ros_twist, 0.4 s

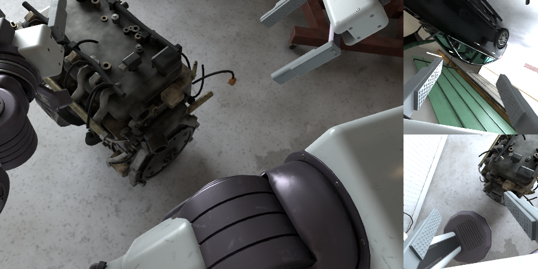R 318 38 1058, 12 61 -78, 96 -28 -8, 104. L 483 379 1059, 96 -18 -19, 14 97 -20, 88. Camera 78 272 1416, 34 -20 -92, -32 -94 8

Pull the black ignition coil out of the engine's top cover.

right_twist: {linear: {x: 0.000, y: 0.000, z: -0.001}, angular: {x: 0.00, y: 0.00, z: 0.00}}
right_gripper: {position: 0.104}
left_twist: {linear: {x: 0.056, y: -0.072, z: -0.151}, angular: {x: 0.04, y: 0.29, z: 0.30}}
left_gripper: {position: 0.088}
